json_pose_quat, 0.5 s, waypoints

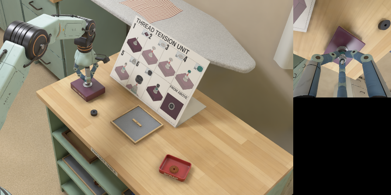R 583 149 74, 1 0 -100, -99 13 -1, 18, tips 0 -16 146, 15 9 146, -14 9 146. Camera -287 -783 1136, 60 42 -68, 61 -79 5
{"arm": {"position": [0.583, 0.149, 0.074], "rotation": [0.001, -0.658, 0.753, -0.003], "gripper": 0.018, "thumb": [0.000, -0.016, 0.146], "index": [0.015, 0.009, 0.146], "middle": [-0.014, 0.009, 0.146]}}

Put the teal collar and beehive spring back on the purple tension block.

{"arm": {"position": [0.583, 0.149, 0.081], "gripper": 0.027, "thumb": [0.000, -0.022, 0.146], "index": [0.021, 0.012, 0.146], "middle": [-0.019, 0.011, 0.146]}}
